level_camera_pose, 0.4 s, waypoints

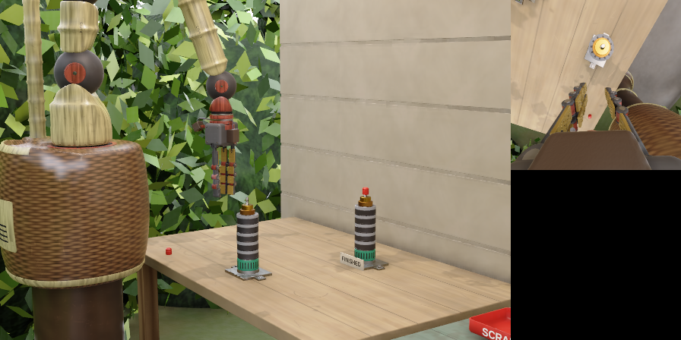R -94 357 1999, -1 100 0, -52 -1 -86, 38. Base. Camera 581, 0 15 99, 100 1 0
R476589750499600500448499414038 B500500500

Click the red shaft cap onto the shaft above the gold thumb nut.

R450608772499600500486500401034
